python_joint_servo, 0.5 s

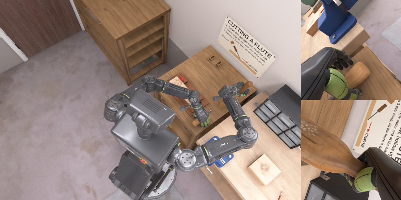R joints 91 37 -105 85 33 -69 17, 653 -305 1023, 27 -79 -55, 88 43 -18, 0, tips 15 45 120, 22 49 125, 4 44 122, -12 47 122, -28 49 109. L joints 64 3 -86 76 90 -56 -49, 389 -158 876, 5 -3 -100, 37 93 -1, 61, tips 14 -9 124, 21 -84 125, 4 -85 125, -12 -85 121, -27 -87 109. Torso joints 479. Base. Camera -173 -203 2278, 33 26 -91, 59 -81 -2
right.servo_j([1.593, 0.654, -1.840, 1.489, 0.573, -1.198, 0.290])
right.gripper.move(0.000)
right.move_thumb(0.015, 0.045, 0.120)
right.move_index(0.022, 0.049, 0.125)
right.move_middle(0.004, 0.044, 0.122)
right.move_ring(-0.012, 0.047, 0.122)
right.move_little(-0.028, 0.049, 0.109)
left.servo_j([1.126, 0.049, -1.506, 1.323, 1.563, -0.978, -0.847])
left.gripper.move(0.061)
left.move_thumb(0.014, -0.009, 0.124)
left.move_index(0.021, -0.084, 0.125)
left.move_middle(0.004, -0.085, 0.125)
left.move_ring(-0.012, -0.085, 0.121)
left.move_little(-0.027, -0.087, 0.109)
torso.move(0.479)
base.move(0.000, 0.000, 0.000)

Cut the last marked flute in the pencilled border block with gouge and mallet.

right.servo_j([1.595, 0.654, -1.838, 1.487, 0.582, -1.196, 0.284])
right.move_thumb(0.022, 0.081, 0.097)
right.move_index(0.016, 0.016, 0.104)
right.move_middle(0.005, 0.036, 0.117)
left.servo_j([1.123, 0.060, -1.511, 1.340, 1.549, -0.967, -0.819])
left.gripper.move(0.051)
left.move_thumb(0.015, -0.014, 0.124)
left.move_index(0.021, -0.079, 0.125)
left.move_middle(0.004, -0.080, 0.125)
left.move_ring(-0.012, -0.080, 0.121)
left.move_little(-0.027, -0.082, 0.109)
